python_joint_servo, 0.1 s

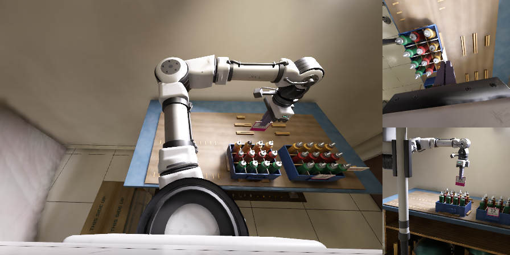R joints -15 103 84 109 -102 -95 -4, 601 -291 1029, 4 6 -100, 100 -1 4, 1. Torso joints 668. Base. Camera 245 1 1451, 61 1 -79, 2 -100 0
arm.servo_j([-0.263, 1.800, 1.462, 1.901, -1.783, -1.657, -0.074])
arm.gripper.move(0.001)
torso.move(0.668)
base.move(0.000, 0.000, 0.000)

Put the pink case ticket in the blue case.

arm.servo_j([-0.249, 1.822, 1.433, 2.035, -1.833, -1.664, -0.226])
arm.gripper.move(0.000)
torso.move(0.667)
